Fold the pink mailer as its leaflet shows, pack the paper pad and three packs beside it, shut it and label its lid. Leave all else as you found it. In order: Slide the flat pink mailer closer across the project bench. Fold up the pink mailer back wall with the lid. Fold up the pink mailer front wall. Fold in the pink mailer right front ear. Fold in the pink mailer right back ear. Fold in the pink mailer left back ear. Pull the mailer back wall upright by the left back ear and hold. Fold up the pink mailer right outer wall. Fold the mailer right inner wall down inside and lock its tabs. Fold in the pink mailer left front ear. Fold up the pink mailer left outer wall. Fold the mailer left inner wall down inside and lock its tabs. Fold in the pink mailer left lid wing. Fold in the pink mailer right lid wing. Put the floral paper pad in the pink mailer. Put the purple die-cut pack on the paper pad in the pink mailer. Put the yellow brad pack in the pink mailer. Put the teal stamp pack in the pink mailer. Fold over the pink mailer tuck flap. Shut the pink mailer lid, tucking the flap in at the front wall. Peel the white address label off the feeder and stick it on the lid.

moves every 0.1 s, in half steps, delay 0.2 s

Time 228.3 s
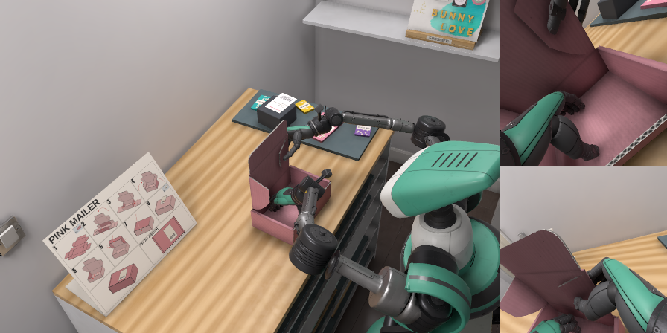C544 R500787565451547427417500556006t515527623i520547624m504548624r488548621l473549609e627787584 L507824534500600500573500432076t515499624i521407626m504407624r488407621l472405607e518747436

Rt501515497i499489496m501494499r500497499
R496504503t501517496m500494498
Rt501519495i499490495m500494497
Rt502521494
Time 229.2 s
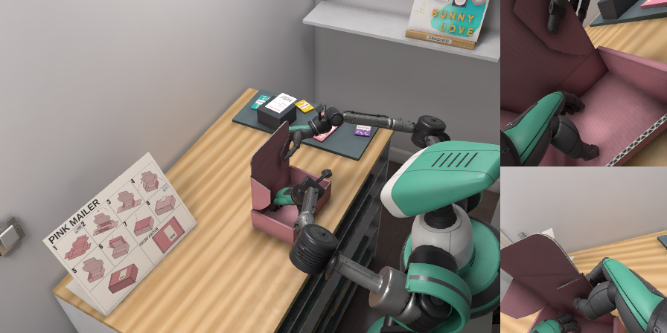C544 R501787565451547427417500556004t515526624i523544623m504545624r488546620l473549609e627787584 L507824534500600500573500432076t515498624i521407626m504407624r488407621l472405607e518747436

Rt503527491i500487494r501497499
Ri500485493m501491495
R496506503t501514497i499492497m501495498r500499499
R501506503t500501500i500501500m501500500r499500500
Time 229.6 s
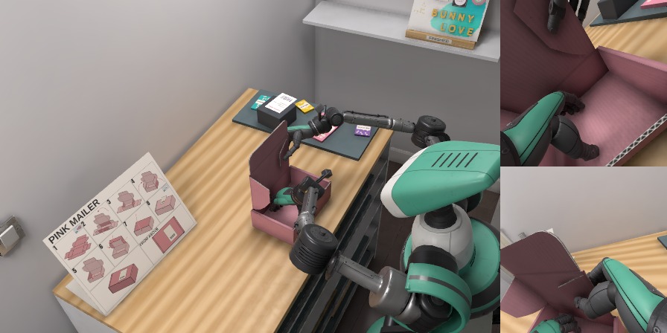C544 R501787565451547427417500556004t515528624i520546624m503546625r488547621l473549609e627787584 L507824534500600500573500432076t515499624i521407626m504407624r488407621l472405607e518747436

R503506504t500499500m500501500r500501500l500501500
R502506505i499503501m500502500r500502500l500502500
R503504508t500499499i499507502m500503500r500503500l500503500
R503502508m500503500r500503500l500504500
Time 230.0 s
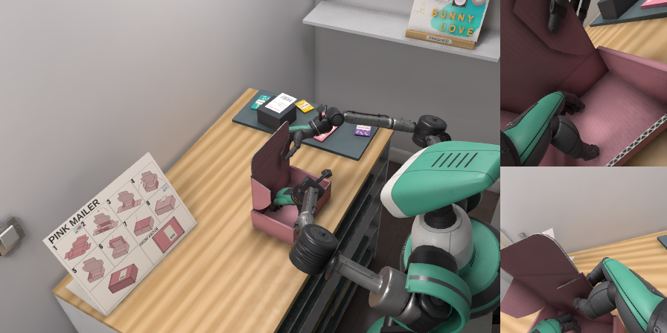C544 R501787565451547427417500556007t515525625i520546624m504547625r487548621l473550609e628787584 L507824534500600500573500432076t515498624i521407626m504407624r488407621l472405607e518747436

R504502509t500495499i500516499m500512500r500511500l500512500
R506502510t500491500i501526498m500524501r500516501l499519500
R505502512t500486500i501527497m500524500r500519501l499518500
R504504511t501481499i501521500m500519499r500518501l500519500
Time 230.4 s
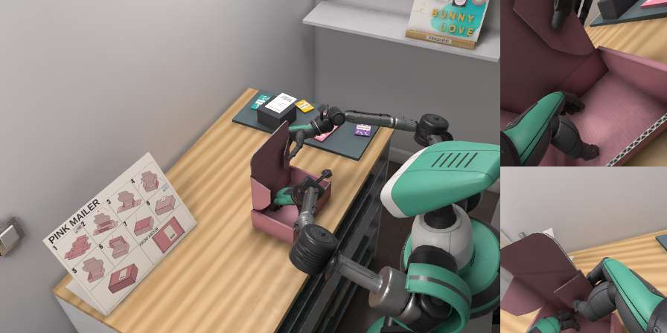C544 R503787566451547427417500556022t515520624i519557626m504557625r487556621l473559609e630785584 L507824534500600500573500432076t515498624i521407626m504407624r488407621l472405607e518747436

R505504512t501484498i501509501m500510499l500514500
R505504512t501490499i501502502r500510500
R504504513t501496499
R504502518t501500500
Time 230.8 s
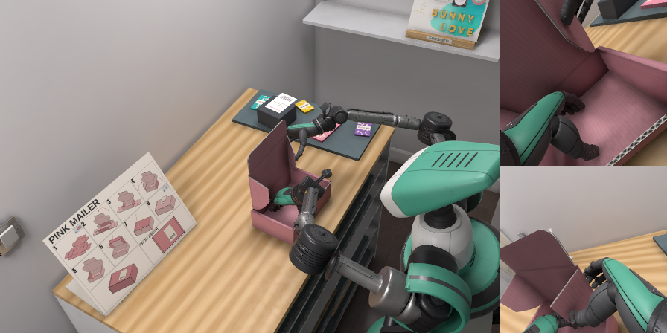C544 R505787568451547427417500556067t515499623i521582625m504580625r487577622l472582610e633783584 L507824534500600500573500432076t515498624i521407626m504407624r488407621l472405607e518747436

R503502520t500506501
R503504520t499508502
R509504527
R518502540
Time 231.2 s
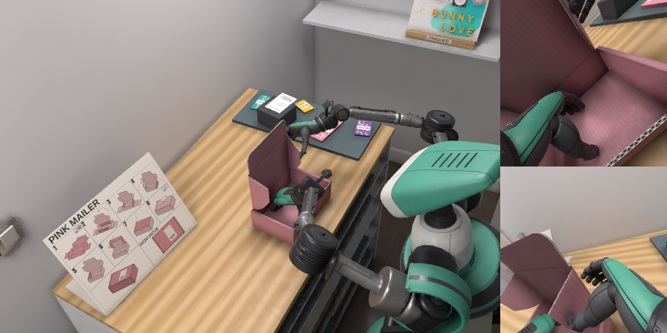C544 R507787571451547427417500556066t516500624i521581626m504581625r487582622l472583610e634782584 L507824534500600500573500432076t515499624i521407626m504407624r488407621l472405607e518747436

R530500556t500502500
R543500571t500503500
R536500563t500504500
R516500535t500504500
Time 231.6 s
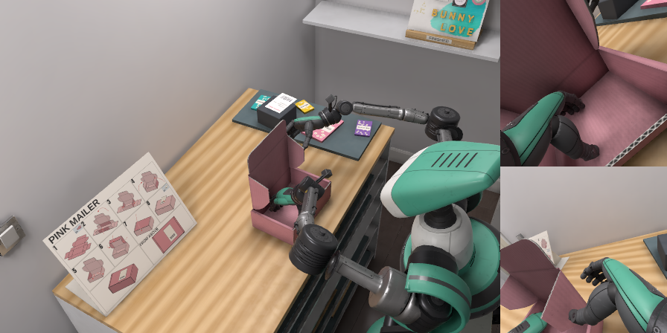C544 R513787580450547427417500556061t515506625i521581626m504581625r487582622l472583610e640773583 L507824534500600500573500432076t515499624i521407626m504407624r488407621l472405607e518747436

Rt500505500
hold
hold
R492484525513498491500t500494500i500507500m500507500r500507500l500507499 L504504497
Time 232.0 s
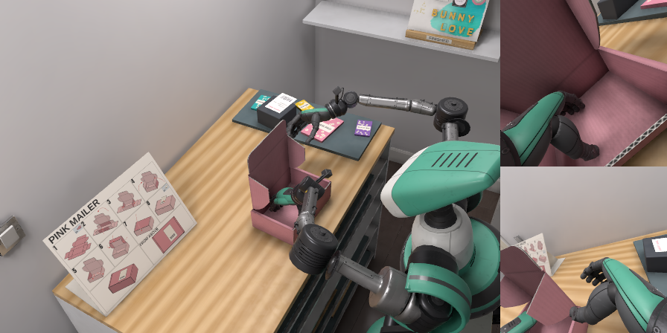C544 R517786586450547427417500556056t515511625i521581626m504581625r487582622l472583610e642769583 L507824534500600500573500432076t515499624i521407626m504407624r488407621l472405607e518747436

R487466552526498484500t500488500i500513500m500512500r500512500l500511498e443576511 L504472496
R484462568530502481500t500484500i500516500m500516500r500515500l500513496 L500440500t500501500m500501501
R488454559532502480500t500483499i500513500m500517500r500517500l500513494 L502420496
R492460547532502480500t500484496i500516496m500517498r500515498l500512493 L516422481
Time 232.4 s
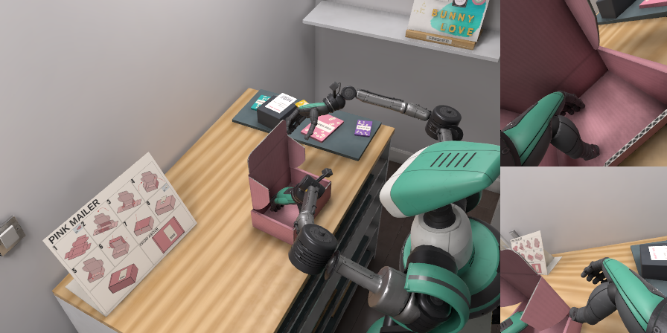C544 R515783594455558432417500555073t515503625i521591626m504591625r487591622l472593608e632781585 L507820534501600499573498432077t515498625i521407626m504407625r488407621l472405607e518745435

R496466538532500480500t500484493i500516492m500517494r500517494l500514491 L529428465e507460463
R503472524531500480500i500512494m500511495r500511495 L536440451e507458450
R512476508531500480500r500507496 L534450437e506462440
R520480492531500480500i500502499l500503498 L510468422e499476423
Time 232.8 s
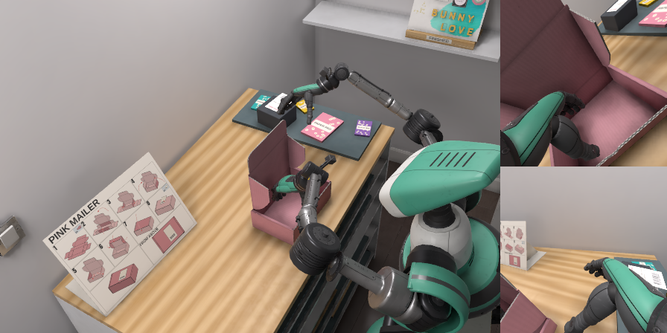C544 R514775604466578448417500555096t515482620i521611621m504613621r487613618l472608600e617780585 L511804529501600499573498432077t515499625i521407626m504407625r488407621l472405607e520736427

R526484480531500480500 L484484411e493492411
R530488472531500480500 L467498405e491506402
R529488470531500480500 L461500404e497512400
R529488470531500480500e504482500 L462496402500498500500e506514400
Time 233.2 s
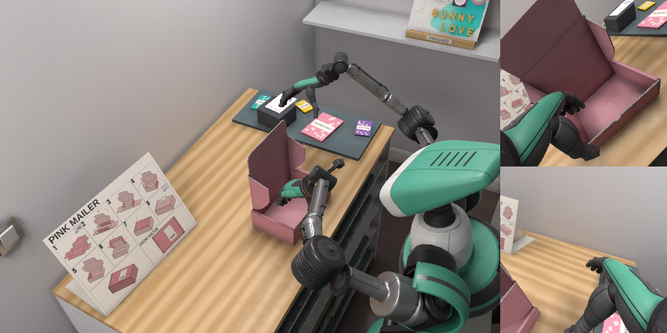C544 R519771602479592468417500555096t515479618i521615619m504616620r487617616l472612596e617776586 L512798512501600499573499432077t515499625i521407626m504407625r488407621l472405607e519734408

R531488471531500480500e502480501 L466488404500496500500e512516401
R532486472528500480500 L469478406498494499500e518516406
R528490472525500481500 L472472405498492499500e525518410
R516494481517498488500 L474468406499492502500e532520415
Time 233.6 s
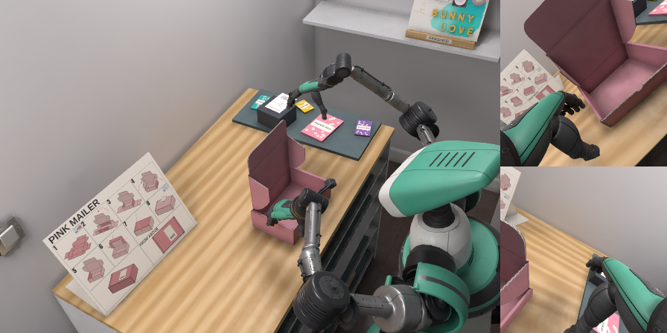C544 R526768597493599490417500556096t515479618i521615619m504616620r487617616l472612596e617772586 L503796491501600500574499433077t515499625i521407626m504407625r488407621l472405607e521737386

R505498494 L474466406499492502500e535526417
R502500501501500498500 L474464406498490499500e537530422
L475464407498490499500e538534430
L475464407498490499500e539536437
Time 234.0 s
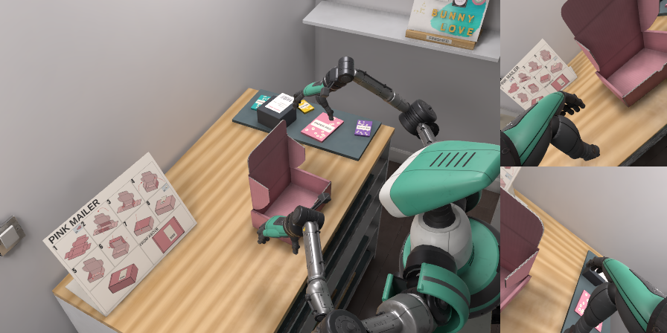C544 R530767594500600500417500555096t515479618i521615619m504616620r487617616l472612596e617772586 L497788468501600500579499439077t515499625i521407626m504407625r488407621l472405607e529743367

L474464406497490501500
L474464406499490502500
L474464406500490500500
L474464406500490500500
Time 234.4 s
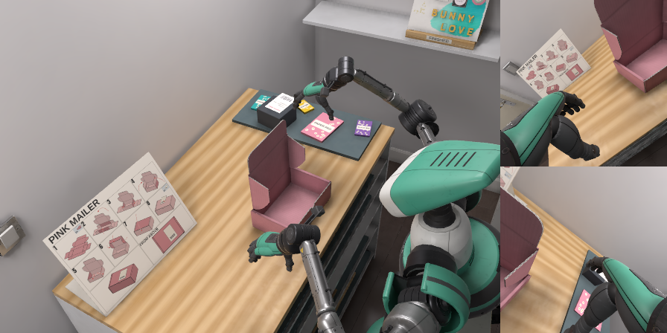C544 R530767594500600500417500555096t515479618i521615619m504616620r487617616l472612596e617772586 L492781450501600500583499444077t515499625i521407626m504407625r488407621l472405607e537752354

L472464405497490501500
L474462406497490501500
L474462406500490500500
L474464406500490500500
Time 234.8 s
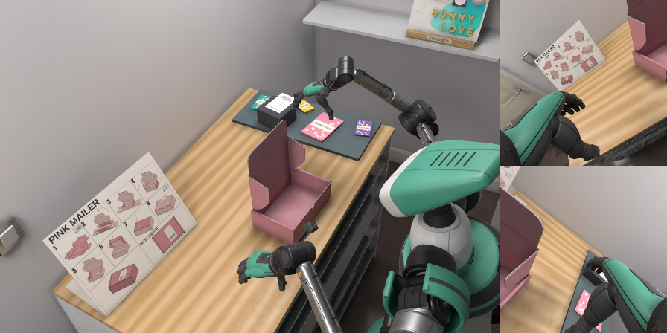C544 R530767594500600500417500555096t515479618i521615619m504616620r487617616l472612596e617772586 L486773429500600500587500450077t515499625i521407626m504407625r488407621l472405607e544761347

R500500500 L475466411497490501500
L485478445
L496492482500498500500
hold
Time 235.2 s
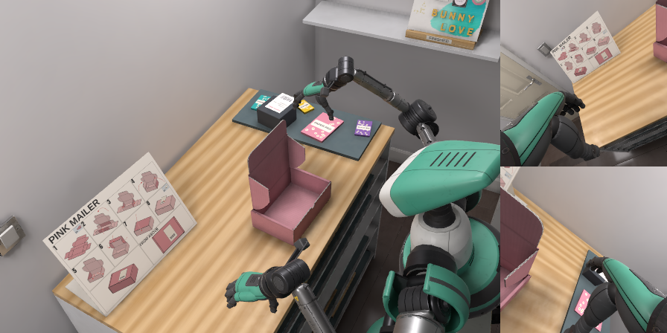C544 R530767594500600500417500555096t515479618i521615619m504616620r487617616l472612596e617772586 L481766409500600500590500456077t515499625i521407626m504407625r488407621l472405607e548765345

hold
R500500500
hold
R501498498 L501498498
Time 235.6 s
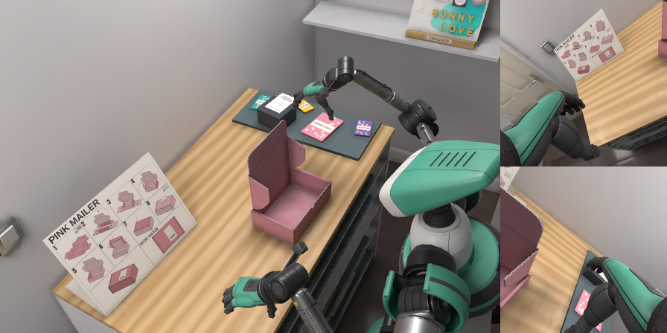C544 R530767594500600500417500555096t515479618i521615619m504616620r487617616l472612596e617772586 L481766409500600500590500457077t515499625i521407626m504407625r488407621l472405607e548765344

R504498497 L503498499
R504498497 L503498499
L503498499
hold
hold
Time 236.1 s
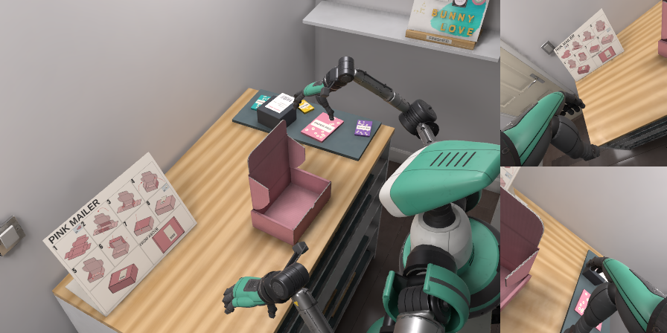C544 R530767594500600500417500555096t515479618i521615619m504616620r487617616l472612596e617771586 L481765409500600500590500457077t515499625i521407626m504407625r488407621l472405607e548765344

R500500500 L500502500
R497510501e488520501 L497512501498500499500e492514503
R497528501499500497500e477546502 L497528501e488532505
R495548502e470568505 L495546502e487552504
R493554501e475574505 L495552502501500498500e487560503
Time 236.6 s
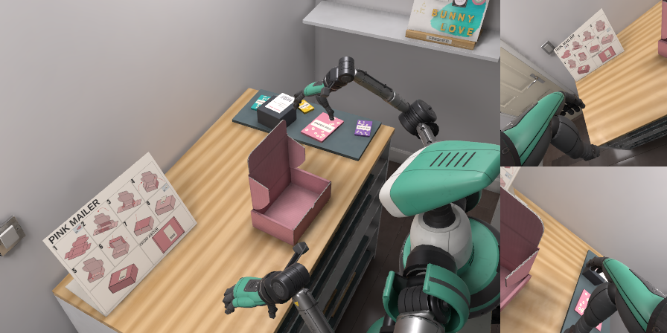C544 R530768594500600500417500556096t515479618i521615619m504616620r487617616l472612596e615776586 L481767409500600500590500457077t515499625i521407626m504407625r488407621l472405607e547768345

R497560501e479576505 L497558501e490564502
R501550498e481568506 L500550500500500500500e490558502
R503540499e479560505 L503542499e489554504
R503534499e477558506 L503536499e488552505
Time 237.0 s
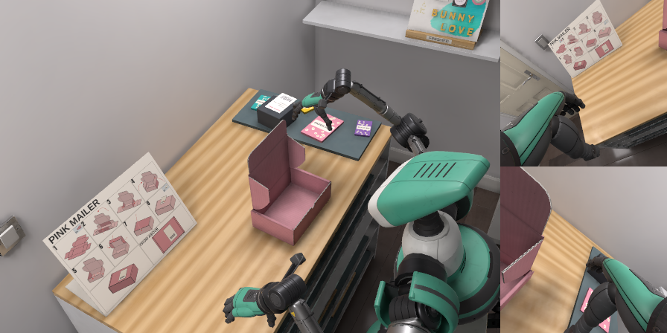C544 R529782594501600499417501555096t515479618i521615619m504616620r487617616l472612596e610792587 L480780409501600500590499457077t515499625i521407626m504407625r488407621l472405607e545782345

R503534499e475558505 L503536499e488552505
R503530499e472556506 L503530499e487550504
R505516498502500501500e466550505 L505516498499500502500e483544507
R506500496e475526505 L505502498e493520505
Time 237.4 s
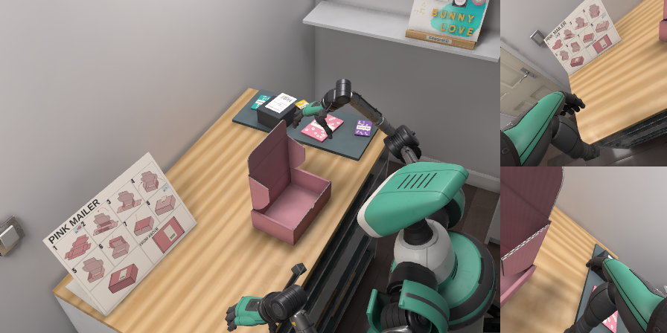C544 R529790594501600499417501555096t515479618i521615619m504616620r487617616l472612596e605805588 L481788409501600500590499457077t515499625i521407626m504407625r488407621l472405607e542793346

R504494497e492504503 L504494497e502502501
Re504496502 Le508492497
L503504499
L499504502500500500500
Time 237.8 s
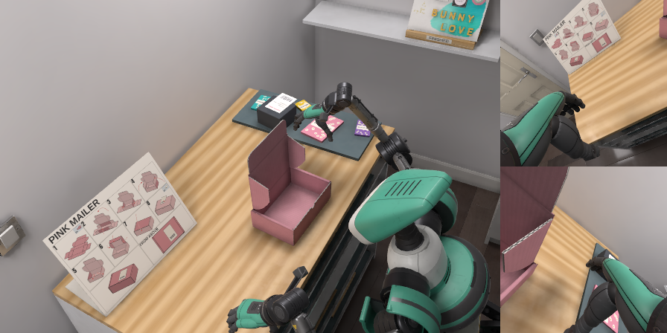C544 R530790594500600500417500556096t515479618i521615619m504616620r487617616l472612596e602807589 L481788409500600499590500457077t515499625i521407626m504407625r488407621l472405607e541795347

hold
Re527484505
Re544468506
R502500501499500502500e545464505
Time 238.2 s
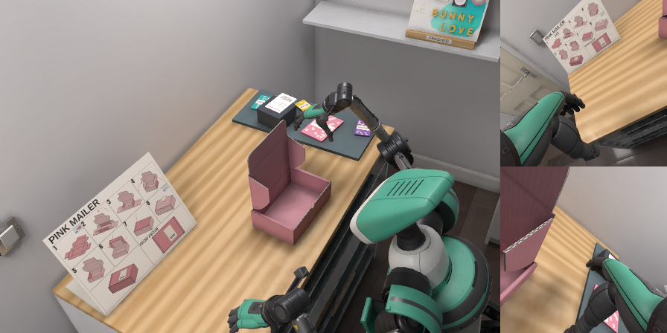C544 R530790593501600500417501555096t515479618i521615619m504616620r487617616l472612596e604806589 L481789409500600499590500457077t515499625i521407626m504407625r488407621l472405607e541796347

R502502501e539466502
Re536468500
Re530472499
R500502500498500499500e525476499
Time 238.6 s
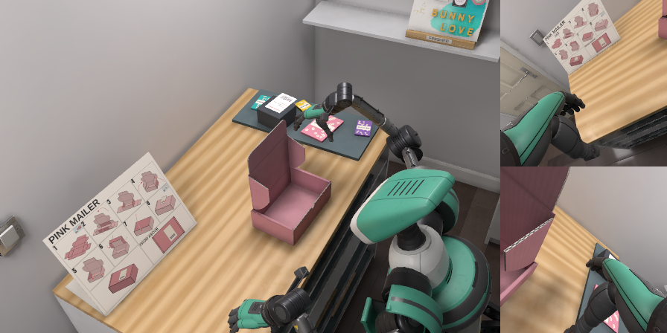C544 R530790594500600500417500555096t515479618i521615619m504616620r487617616l472612596e613799590 L482789409500600499590500457077t515499625i521407626m504407625r488407621l472405607e541795347

R500502500e521478499
Re521482497
R502502501499500502500e519484498
Re520482497 Le505496498
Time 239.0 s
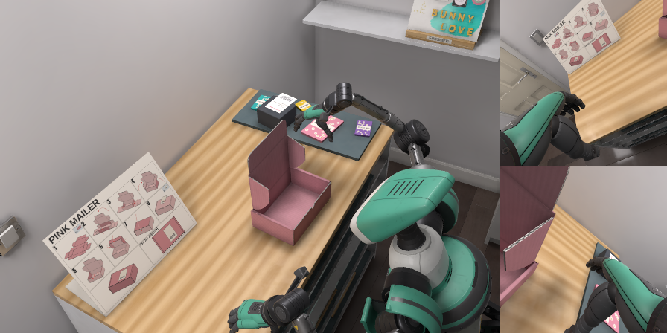C544 R530790594501600500417501555096t515479618i521615619m504616620r487617616l472612596e617794589 L481789409500600499590500457077t515499625i521407626m504407625r488407621l472405607e541796347

hold
hold
hold
hold
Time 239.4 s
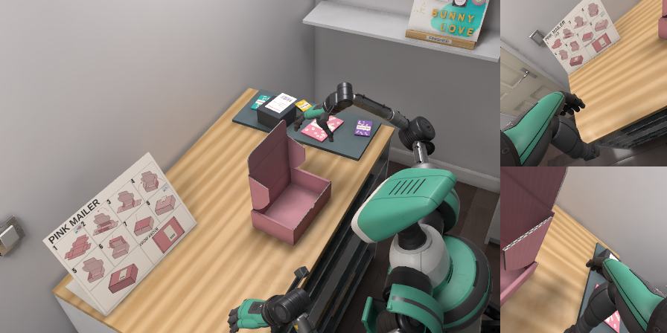C544 R530790594500600500417500555096t515479618i521615619m504616620r487617616l472612596e620792589 L482789409500600500590500457077t515499625i521407626m504407625r488407621l472405607e542795346

hold
hold
B500496502
B499487506
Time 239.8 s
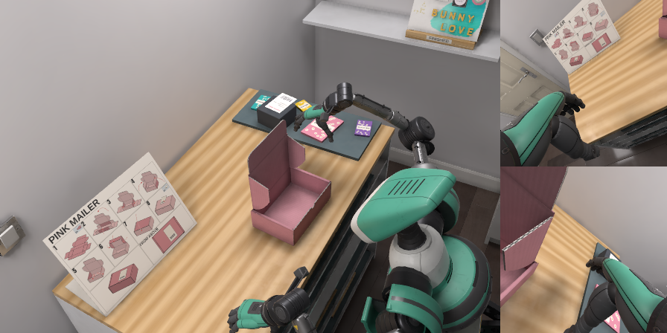C544 R530790594500600500417500555096t515479618i521615619m504616620r487617616l472612596e620792589 L482789409500600500590500457077t515499625i521407626m504407625r488407621l472405607e542795346

B499476510
B499465515
B498457519
B498450522
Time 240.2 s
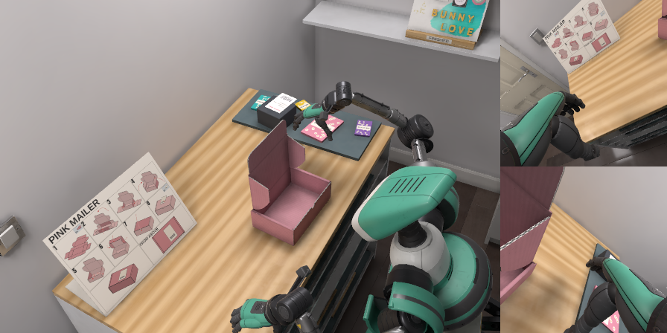C544 R530790598500600500415500553096t515479618i521615619m504616620r487617616l472612596e619792597 L485789412500600500591500459077t515499625i521407626m504407625r488407621l472405607e549795353

B498445523
B498441525
B498440526
B498441526
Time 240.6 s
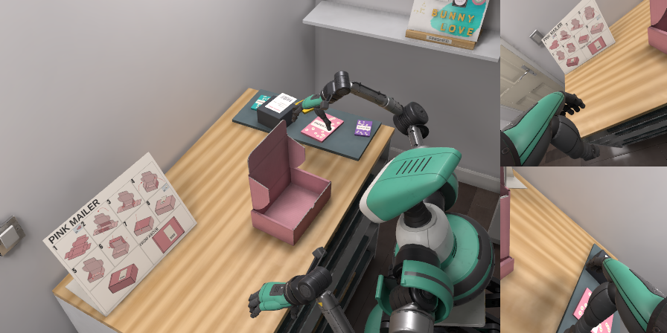C544 R529790612500600500412500547096t515479618i521615619m504616620r487617616l472612596e618792619 L497789424500600500594500465077t515499625i521407626m504407625r488407621l472405607e565795370

B498444525
B498449523
B498455520
B499463516
